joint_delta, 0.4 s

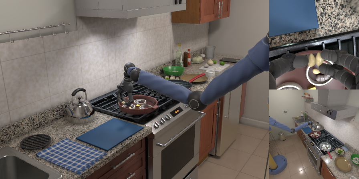R joints 36 26 30 65 25 -97 -7, 800 -869 1019, 17 -10 -98, 55 -81 18, 20, tips 0 -22 159, 15 21 160, -15 20 160. Torso joints 939. Base. Camera 868 1058 1780, -7 -94 -32, -100 8 -3

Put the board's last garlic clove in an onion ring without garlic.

R488547545469463478456485t500502499i500499500m500497499 B500500500
